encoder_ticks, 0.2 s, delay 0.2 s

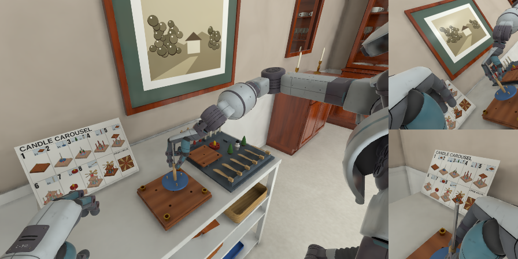R joints 115 22 -100 107 47 -49 99, 688 217 169, -8 46 -88, 97 23 3, 0, tips 22 44 153, 24 72 154, 9 55 79. L joints 29 51 43 99 104 -89 -46, 559 600 295, 37 -35 -86, -61 60 -51, 62, tips 22 -17 153, 30 -99 154, 6 -99 154. Torso joints 443. Camera 224 640 664, 56 -68 -47, -77 -63 -2
3358,2303,916,3267,2579,1486,3174,0,22,44,153,24,72,154,9,55,79,2376,2625,2537,3173,3232,1040,1530,62,22,-17,153,30,-99,154,6,-99,154,443

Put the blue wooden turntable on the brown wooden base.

3329,2280,917,3248,2545,1482,3186,0,23,58,148,26,59,150,9,55,79,2376,2625,2538,3173,3233,1040,1529,62,22,-17,153,30,-100,155,6,-99,155,443
